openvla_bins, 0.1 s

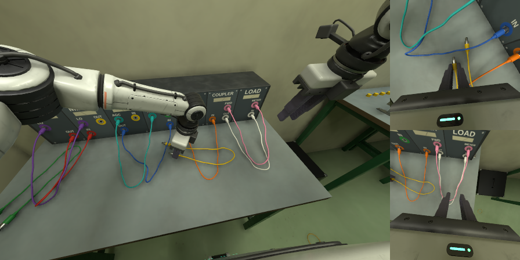R 293 -45 408, -4 47 88, 99 -10 9, 30. L -78 99 542, -28 62 73, 24 -69 68, 13. Base. Head -8 45. Camera 473, 0 -71 -71

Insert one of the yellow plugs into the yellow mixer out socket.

128 128 128 128 128 128 60 128 120 121 128 128 128 0 128 128 128 128 128
